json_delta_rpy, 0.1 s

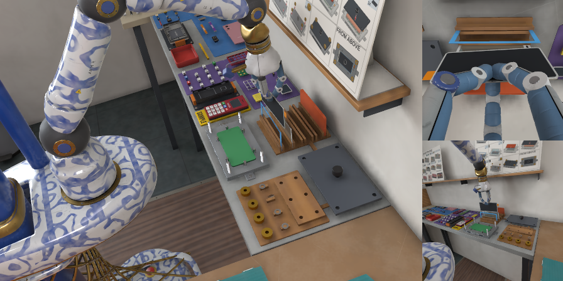R 572 -30 1002, 11 -2 -99, 60 80 5, 0, tips 0 -7 146, 6 2 146, -8 5 147. Base. Camera 189 -841 1695, 18 72 -68, 91 -38 -17

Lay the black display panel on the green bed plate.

{"arm": {"position": {"x": -15.6, "y": 0.8, "z": -3.7}, "rotation": {"roll": 0.4, "pitch": 3.9, "yaw": 0.0}}}
